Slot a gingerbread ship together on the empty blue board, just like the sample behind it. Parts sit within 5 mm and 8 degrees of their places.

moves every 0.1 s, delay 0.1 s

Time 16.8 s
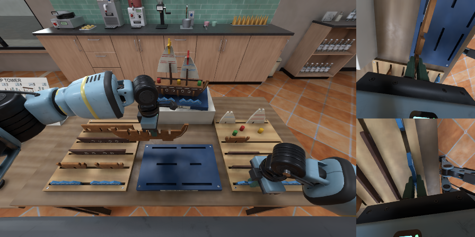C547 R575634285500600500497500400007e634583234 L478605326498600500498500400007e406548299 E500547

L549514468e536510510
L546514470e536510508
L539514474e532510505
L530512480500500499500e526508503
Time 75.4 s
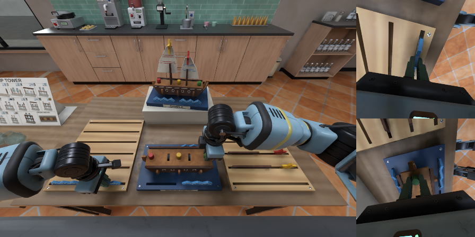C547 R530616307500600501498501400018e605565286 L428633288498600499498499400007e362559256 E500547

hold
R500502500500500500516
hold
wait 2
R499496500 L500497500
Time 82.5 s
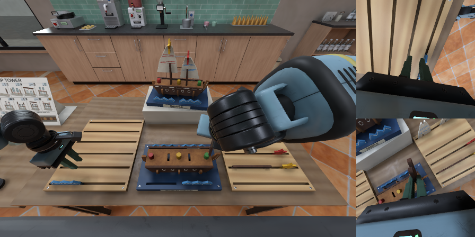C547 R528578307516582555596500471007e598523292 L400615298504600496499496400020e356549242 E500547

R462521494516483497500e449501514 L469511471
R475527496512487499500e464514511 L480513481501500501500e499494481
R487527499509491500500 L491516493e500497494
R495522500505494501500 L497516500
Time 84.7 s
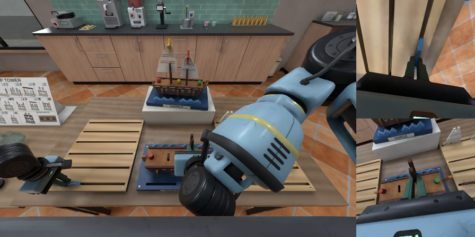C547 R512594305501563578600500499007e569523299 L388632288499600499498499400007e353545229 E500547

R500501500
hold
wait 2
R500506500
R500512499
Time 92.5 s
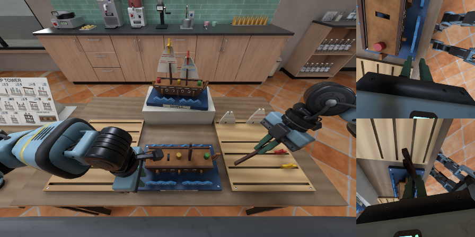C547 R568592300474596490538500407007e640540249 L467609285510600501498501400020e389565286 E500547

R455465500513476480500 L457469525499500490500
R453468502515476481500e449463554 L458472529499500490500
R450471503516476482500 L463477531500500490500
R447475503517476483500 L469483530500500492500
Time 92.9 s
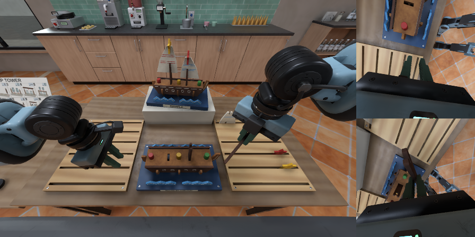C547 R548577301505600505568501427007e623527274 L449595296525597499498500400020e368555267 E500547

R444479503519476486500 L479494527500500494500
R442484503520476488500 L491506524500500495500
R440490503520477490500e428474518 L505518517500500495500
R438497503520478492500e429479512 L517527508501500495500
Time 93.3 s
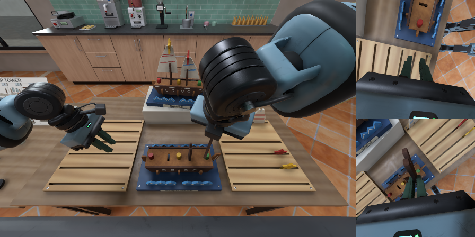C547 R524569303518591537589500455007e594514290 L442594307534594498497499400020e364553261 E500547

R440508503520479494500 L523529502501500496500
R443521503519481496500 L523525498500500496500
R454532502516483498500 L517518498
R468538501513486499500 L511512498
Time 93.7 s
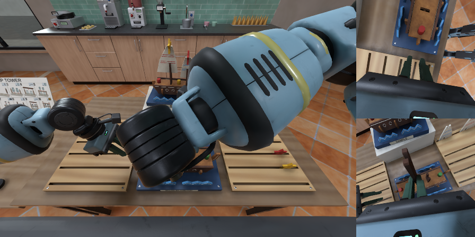C547 R498574305511575566599500483007e564509295 L451606308540592498497499400020e367559264 E500547

R481538501510489500500 L507506499e501500502
R491534501507493501500 L503503499500500499500
R497526501503496501500
R500517500501498500500
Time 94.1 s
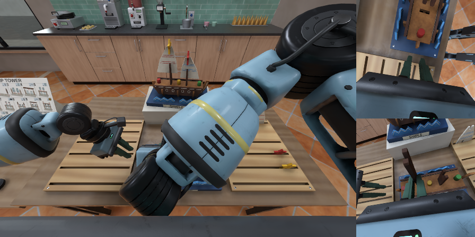C547 R491589305502565576600501497007e550516297 L453609308541591498497500400020e368561266 E500547

R501509500
hold
hold
hold
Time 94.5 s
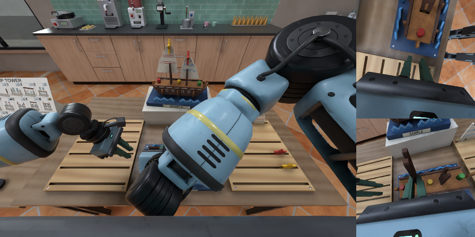C547 R491592305501564577600501499007e549519298 L453609308541591498497500400020e368561265 E500547

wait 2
R500503500
R500505500500501500500
R500506500
R500506500
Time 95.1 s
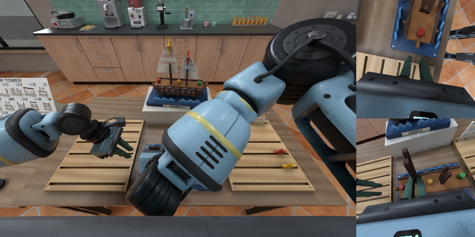C547 R491594305501564576600501498007e548520298 L453609308541591498497500400020e368561265 E500547

R500506500
R500506500
R500504500
hold
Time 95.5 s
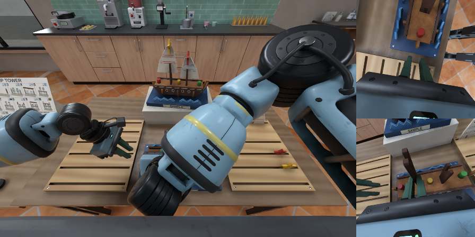C547 R491596305501564576600500498007e547522298 L453609308541591498497500400020e368561265 E500547

hold
R500506500
R500512500
R500514499 L500500500
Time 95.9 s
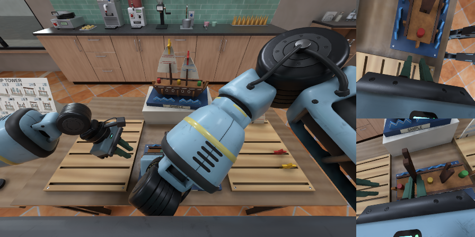C547 R491598306501564576600500498007e547523298 L453609308541591498497500400020e368561265 E500547

R500513499
R500514500
R500514500499500500500
R500512500
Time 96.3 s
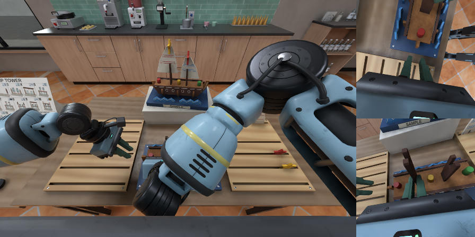C547 R491604305502564577600500498007e545527299 L453609308541591498497500400020e368561265 E500547

R500511499
R500508499
R500505499500500500512
R500503500
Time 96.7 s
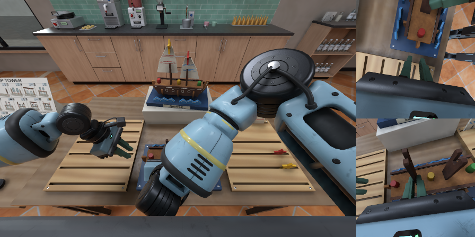C547 R491609305501564576600501498009e544530299 L453609308541591498497500400020e368561265 E500547

hold
R500500500
hold
hold
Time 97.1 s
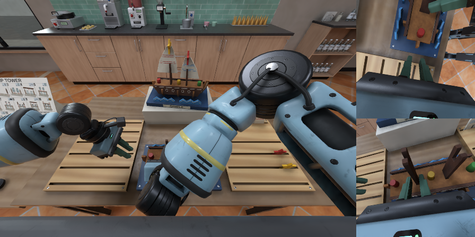C547 R491609305501565576600501498019e544530299 L453609308541591498497500400020e368561265 E500547

R500496495 L504503500
R500491490 L509508500
R500486486499502500500 L515514500
R503480485499505499500 L519518500
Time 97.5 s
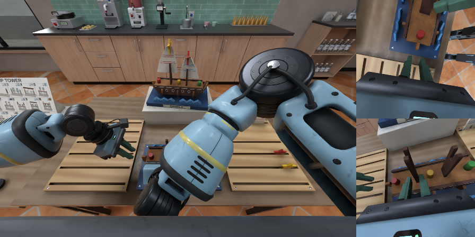C547 R491606302502565576600501497019e543529299 L456611308541591498497500400020e369562266 E500547

R509471486497513500500e499486497 L520517500
R518463490495523501500e501470493 L517514500
R534461499493533501500e512452489 L512510500e504505505
R548464507492541503500e523443484 L508505500
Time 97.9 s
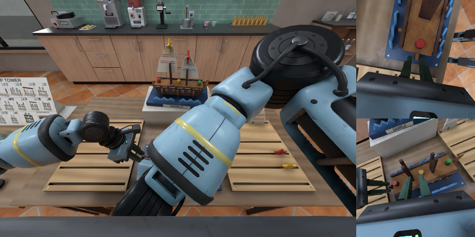C547 R496593297519569570596501473019e543522297 L464617307541591498497499400020e374567271 E500547

R554474513492546505500e537458490 L506502500
R553483517492548507500e545483498 L504500500
R550491520493549508500 L503500501
R546495520495548508500 L503501500
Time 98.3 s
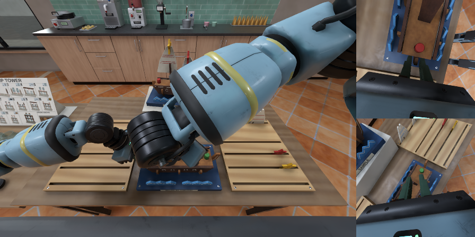C547 R521583304551580531551501414019e563506293 L466618307541591498497500400020e376568273 E500547

R543497519497548509500
R540499519498548510500
R537501520500547510500e544509495 L501500500500500500500
R535503521502547510500e541507492
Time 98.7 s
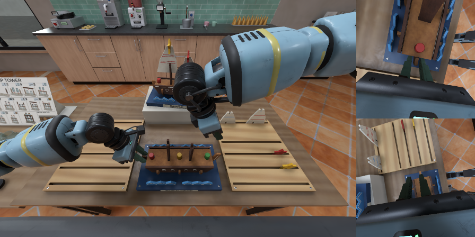C547 R539582312547588492481501402019e583510292 L466618307540592499497500400020e376568273 E500547

R533503522504546509500
R532504523505546508500
R532505524507547507500 L502500499
R532505526508547506500
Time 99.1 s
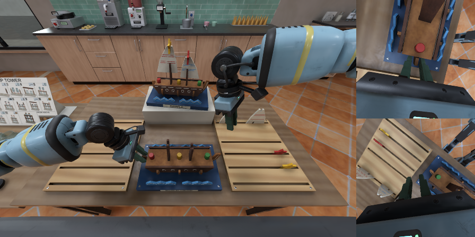C547 R552584320525593475428501431019e596513289 L466618307540592499497500400020e376568273 E500547

R532506527510547505500
R532507528510547503500
R533507529510546501500
R535508530510547499500
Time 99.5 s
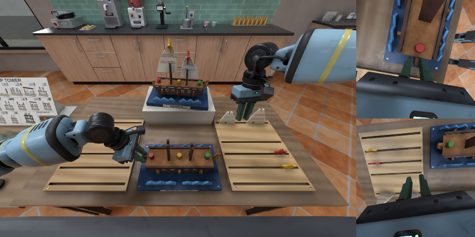C547 R566586331502598479400501495019e610517283 L466618307540592499497500400020e376568273 E500547

R537509531510547497500
R540510533510547496500
R542512534509547494500
R544513535508546493500
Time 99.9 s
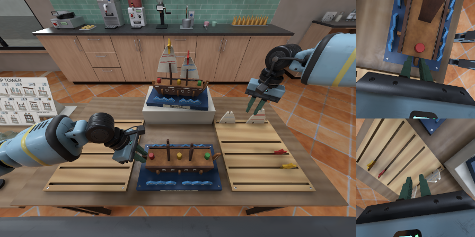C547 R583590345498600495421501561019e616520279 L466618307540592499497500400020e376568273 E500547

R546515536506545491500e492512511
R547516536505543491500
R542518532503536492500
R535516527502528493500
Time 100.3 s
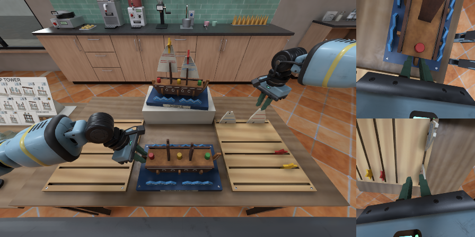C547 R603596358509600501474501597019e613524282 L466618307540592499497500400020e376568273 E500547

R525517519501520495500
R517516512501513496500
R508513506500507498500
R502510503
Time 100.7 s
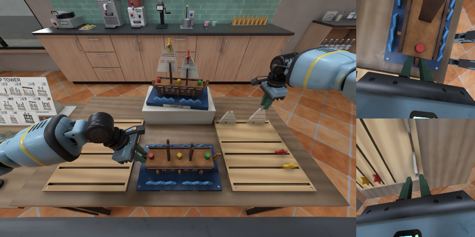C547 R613603365516599499502501600019e604533290 L466618307540592499497500400020e376567273 E500547

R500506501
hold
hold
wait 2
R500506500500500501500
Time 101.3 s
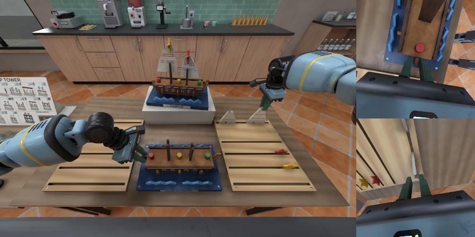C547 R613605366516599498502501600019e603535291 L466618307540592499497500400020e376567273 E500547

R500512500501500502500
R500516500
R500516501
R500513501
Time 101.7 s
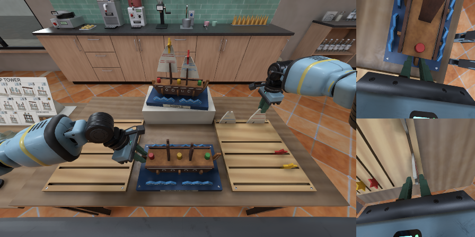C547 R613610366514599499502501600019e603537291 L466618307540592499497500400020e376567273 E500547

R500508500500499500481
R500503500
hold
hold
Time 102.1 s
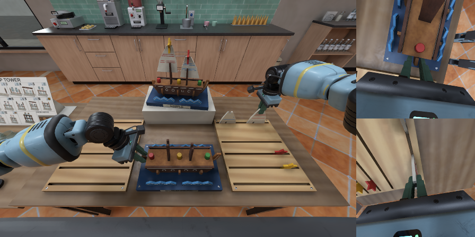C547 R613613366514599499502500600008e603539291 L466618307540592499497500400020e376567273 E500547

R500499500
R500495500
R501489500
R499485499
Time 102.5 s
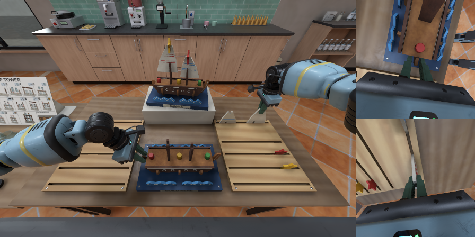C547 R613612366514599499501501600008e603539291 L466618307540592499497500400020e376567273 E500547

R496483498500498500500
R487483493499493500500
R476483487499488501500
R464480481500480501500e520480484
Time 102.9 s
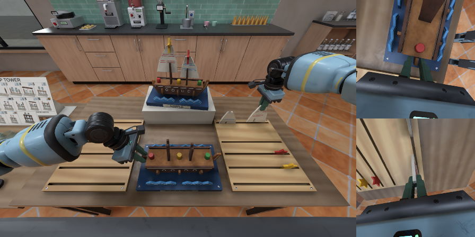C547 R609605364514599500494501600008e605534289 L466618307540592499497500400020e376567273 E500547

R456477477500473500500
R453476476500468500500
R452479475499465500500
R453479477499464501500
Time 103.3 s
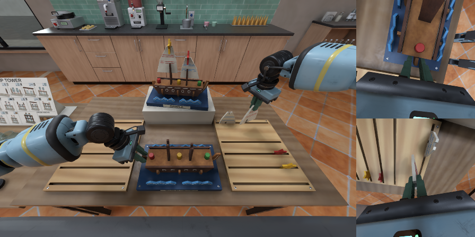C547 R590596355513599506455501589008e612525283 L466619307540592499497500400020e376568273 E500547

R455481477499463501500
R457482478499463500500
R459482479500463500500e496488499
R460483480500463500500e496489499
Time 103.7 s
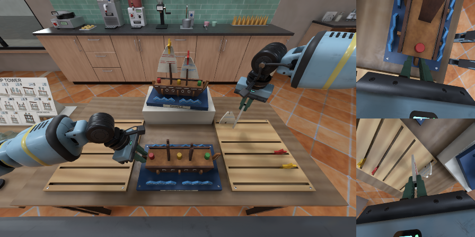C547 R571588346509599511415502552008e614520281 L466618307540592499497500400020e376568273 E500547

R461483480499464501500e493491502
R460484480499464501500e493492502
R460485480500464500500e492493503
R460484479500463500500e488492505
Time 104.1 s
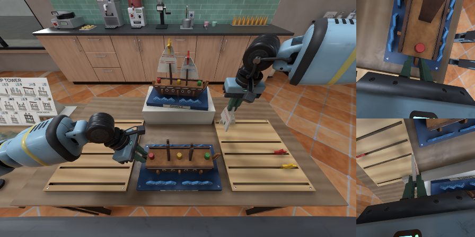C547 R553581338502599513400502500008e611516281 L466618307540592499497500400020e376568273 E500547

R461483479499463500500
R460484479499463500500
R459484478500464501500
R458484477500464501500
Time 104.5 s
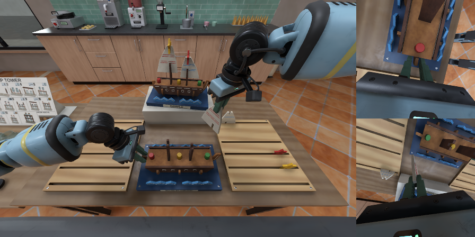C547 R535573329495599511415502447008e605513284 L466618307540592499497500400020e376568273 E500547

R456484476500464500500
R453483475500464500500e470492511
R452482474499465500500e468491510
R453483474499468501500e465491509
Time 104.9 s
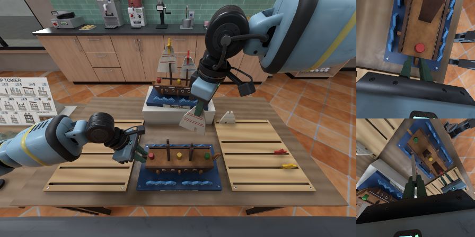C547 R515566319491599507454502411008e595510288 L466618307540592499497500400020e376568273 E500547

R455485475500472501500e464495509
R462488479500479500500e468497507
R470492483500485500500e473498505
R479497489500490501500e482497502
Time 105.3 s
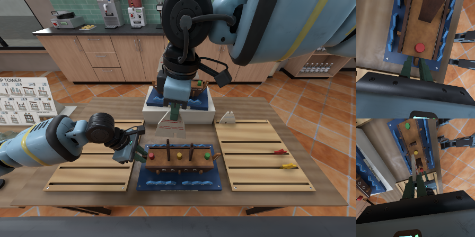C547 R497560310489599502490501400008e580507292 L466618307540592499497500400020e376568273 E500547

R487501493500494501500e489500502
R495505497
R499507499
R501506500
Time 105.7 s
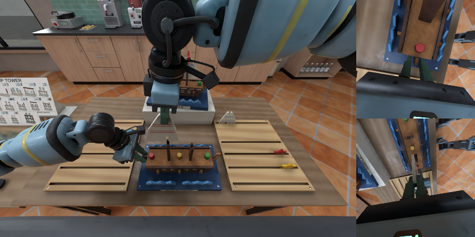C547 R492562307488599501498501400008e575508294 L466619308540592499497500400020e376568273 E500547

hold
hold
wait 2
R500502501
R500504501
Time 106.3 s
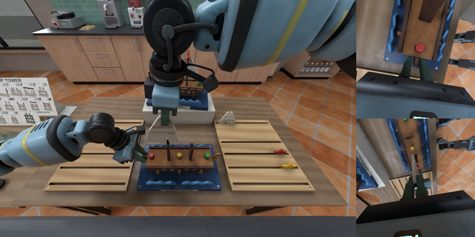C547 R492563307488599501498501400008e575508294 L466619307540592499497500400020e376568273 E500547

R500507500
R501509499
R501511500
R500512500
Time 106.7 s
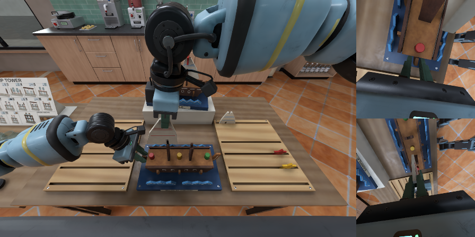C547 R492566307488599501498501400008e575510294 L466619307540592499497500400020e376568273 E500547

R500512500
R500512500
R500512500500500499500
R499513500
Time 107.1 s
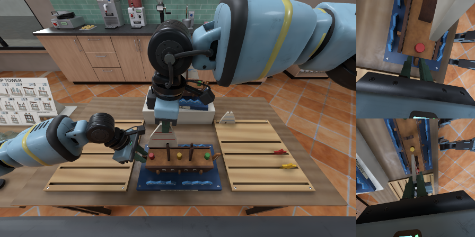C547 R492572307489599501498501400008e575513296 L466619307540592499497500400020e376568273 E500547

R499512500500500499500
R500510500500500499500
R500508500500500499500
R500506500
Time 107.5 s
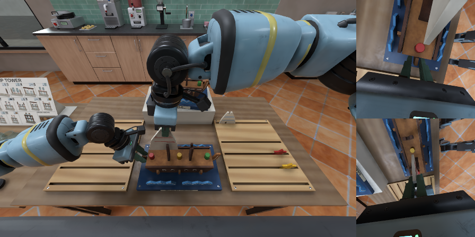C547 R491576307490600501498501400008e574514296 L466619307540592499497500400020e376568273 E500547

hold
hold
R501501500500500500512
hold
hold
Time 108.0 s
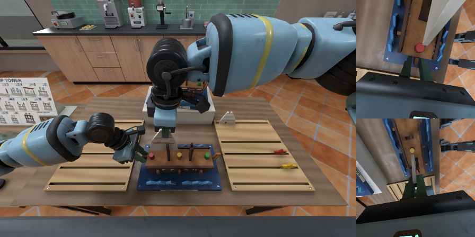C547 R491577307490600501498501400011e573515297 L466619308540592499497500400020e376568273 E500547

R500500500
R500499500
R501494500
R502487500
R502481500
